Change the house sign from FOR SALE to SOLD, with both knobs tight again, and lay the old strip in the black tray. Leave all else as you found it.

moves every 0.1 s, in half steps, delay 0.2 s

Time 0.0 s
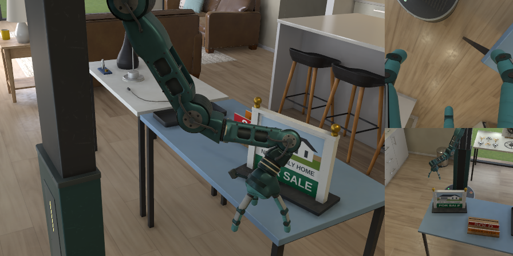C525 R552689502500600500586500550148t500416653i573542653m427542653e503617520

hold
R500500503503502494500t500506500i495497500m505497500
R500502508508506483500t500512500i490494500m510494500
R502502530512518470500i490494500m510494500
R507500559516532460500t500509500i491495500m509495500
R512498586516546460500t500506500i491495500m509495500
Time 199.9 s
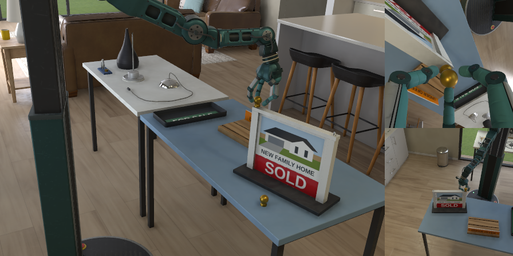C525 R567648635474596510411472536041t500471652i524514652m475514652e502581624

R499500499500498500500
R499500499
hold
hold
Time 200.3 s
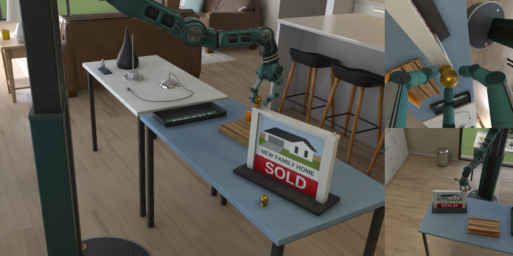C525 R567648635474596508408473527041t500471652i524514652m475514652e501582624

Rt500503500i498499500m502499500
Rt500505500i497498500m504498500
R500500500500502500500t500505500
R500500500500506500500t500505500i497498500m504498500
R500500500500514500500i497498500m504498500
R499500499500530500500t500501500i497498500
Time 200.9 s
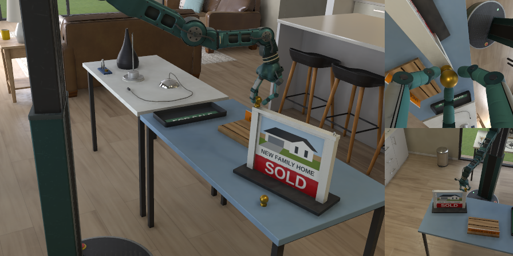C525 R567648635474596508408473528033t500476653i522513652m478513652e501582624

R497500497500564500500t500510496i489494495m511494495
R496500496500598500500t500519490i478487487m521488487
R497500497500616500500t500522488i475486484m525486484
R496498499500620500500t500519490i478487487m522487487
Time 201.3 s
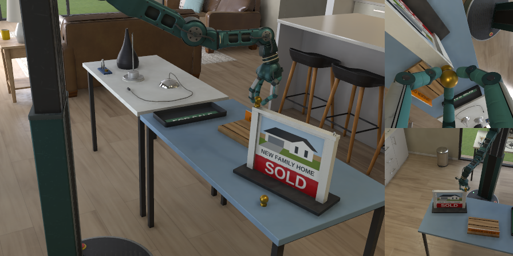C525 R567648635478596517423473558027t500478652i519511652m481511652e501582624

R496496499500620500500
R497496500500618500500t500519490i478487486m522487486
R496496502500618500500
R497496503500618500500
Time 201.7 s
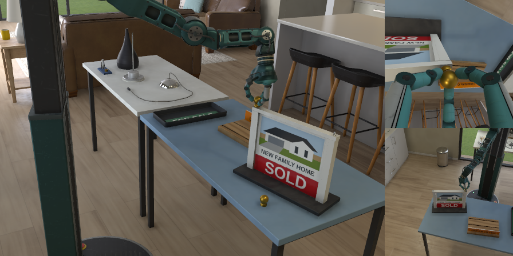C525 R567648635499596528495472596025t500480651i518511651m482510651e502581624

R497496503501620501500
R499496504501620501500
R499496504500618500500t500520490i477486486m523486486
R500496506500618500500
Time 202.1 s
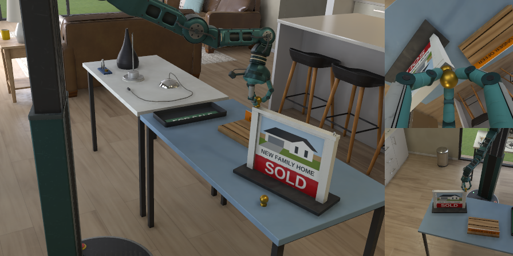C525 R567648635520596519570472566025t500479651i518511651m482510651e503579624

R502496504501620499500
R502496504501620499500
R504496504501620499500
R504496504501618499500
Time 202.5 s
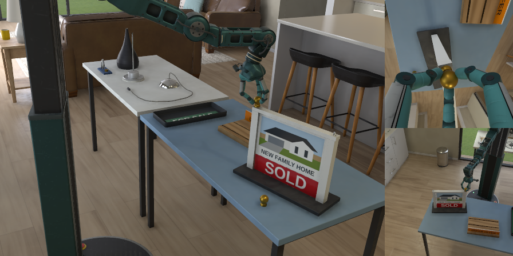C525 R566648635528596496595472489025t500479652i518510651m482510651e503579624

R506496503501618499500i478487487m522486486
R506496503501620499500
R506496500501620499500
R506496500501620499500
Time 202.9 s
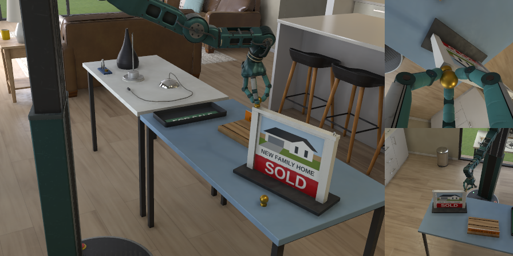C525 R567648635515596476554472421025t500479652i518510651m482510651e503579623

R506496500501618499500
R506496497500618500500
R506496497499618499500t500519490i479487487m522486486
R506496497499612499500i479487487m522486487
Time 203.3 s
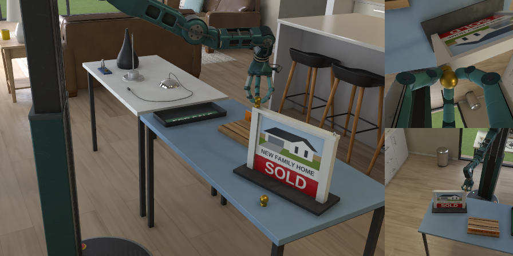C525 R567648635492596473474472408025t500479652i518510651m482510651e502581623

R503496497500570497500i479487487m522486486
R501496499500526497500i478486486m522486486
Ri478486487m522486486
Ri479486487m522486486
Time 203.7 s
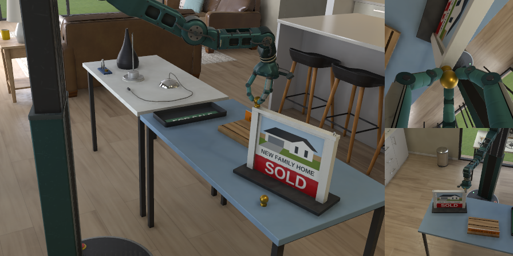C525 R567648635478596483424473442025t500479651i518510651m482511651e501582623

R500500500500500500500i479486487m522486486
Ri478486486m522486486
Ri478486486m522486486
Ri479486486m522486486
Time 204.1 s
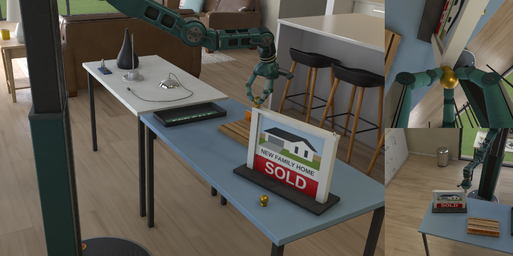C525 R567648635478596484423473443025t500480651i518511651m482511651e501583623

Rt500517492i481488489m519487489
R500498500t500507497i492495496m508494496
R501496499499496501500t500499500i500500501m500500501
R501496499499492501500t500499500i501500500m499500500
R500496500500484500500t500499500i501501500m499501500
R496500502500450500500t500498500i502501499m499500499
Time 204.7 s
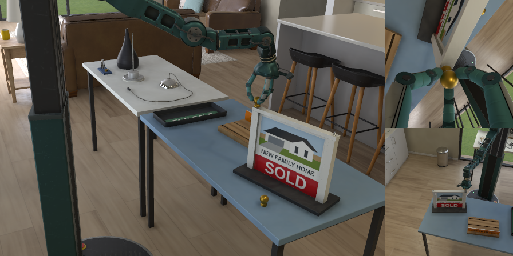C525 R567648635478596483423472442028t500478652i519511652m480512652e502582623

R494502500499408501500t500496500i503502500m499501499
R493502502499384501500i502501500
R494500500501380501500t500498499
R494500500501380501500t500498500i501501500m499501500
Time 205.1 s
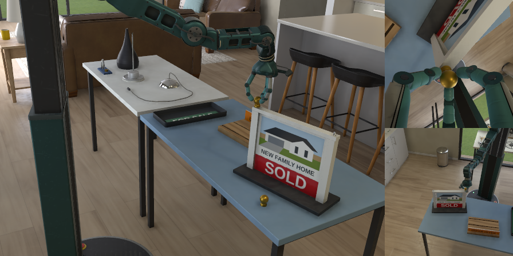C525 R567648635488596474457472414034t500475652i522513651m478513652e502582623

R496500499500380500500i502501501m498501501
R496500499499378501500t500498501
R496500499499378501500i502501501m498501501
R499500499500380500500
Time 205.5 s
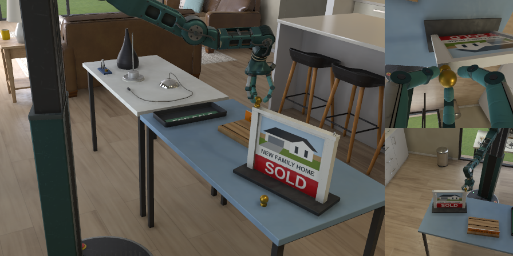C525 R567648635512596475539472412037t500473652i523513652m477513652e502580623

R497500497500380500500
R498498496499380501500
R500500497499380501500
R501500499499380501500
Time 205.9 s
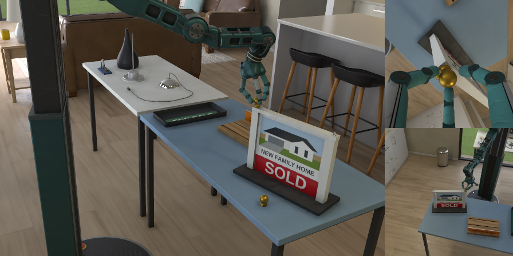C525 R567648635528596493592471475040t500472652i524514652m475514653e503579623

R499500499500380500500
R500500500500378500500
R501500499499380501500
R504498498499380501500
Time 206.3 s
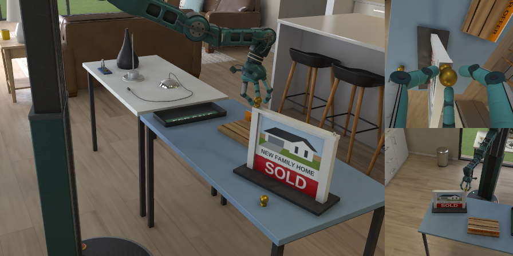C525 R567648635523596516579472555040t500472652i524514652m475514653e503579624

R503500500500380500500
R503500500500378500500
R503500500499380499500
R504498501499380499500
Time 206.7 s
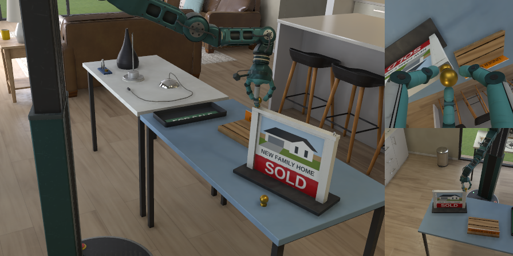C525 R567648635502596528507472596040t500472652i524514652m475514653e503580624

R502502504500378500500
R502500504500378500500
R501500501500384500500
R503500500499420499500
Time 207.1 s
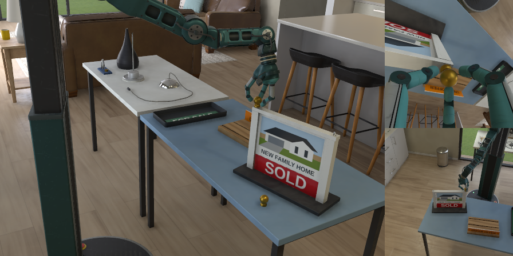C525 R567648635480596519430472566040t500472652i524514652m475514653e502581624

R501500499500466497500
R500500500
hold
hold
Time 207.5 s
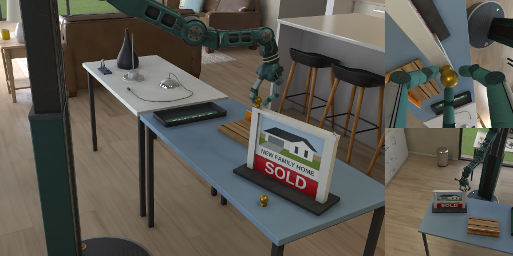C525 R567648635474596507408473527040t500472652i524514652m475514653e501583624

hold
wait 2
R497500500
hold
hold
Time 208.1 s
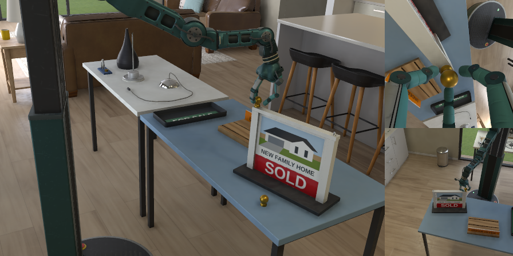C525 R567648635474596508408473528040t500472652i524514652m475514653e501583623

hold
Rt500504500i496498500m504498500
Rt500505500
R500500500500502500500t500505500i496497500m505497500
R500500500500506500500i498499500m502499500
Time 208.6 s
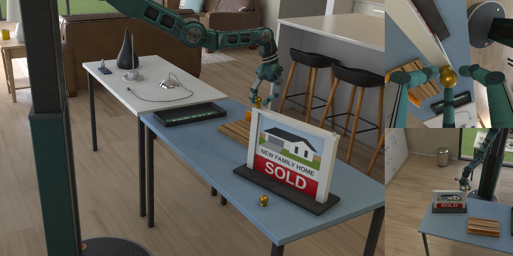C525 R567648635474596508408473528037t500473652i523513653m477513653e501583624

R500500500500514500500t500508497i490494496m510494496
R500500500500530500500t500516493i480488489m520489489
R499500499501564501500t500520489i475485484m525485484
R497498497501598501500t500518491i477487486m523487486
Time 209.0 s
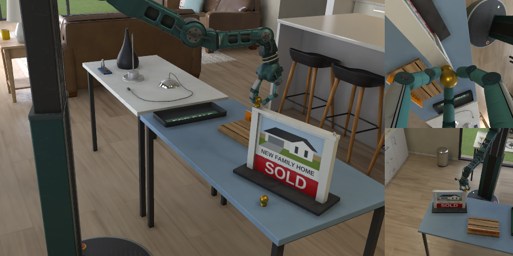C525 R567648635475596510410473535028t500478652i519511652m481511652e501583624

R497498497500616500500m522488487
R496498499499620501500t500518491i477486486m523487486
R496498499500620500500t500519490i476486485m524486485
R496498502500618500500
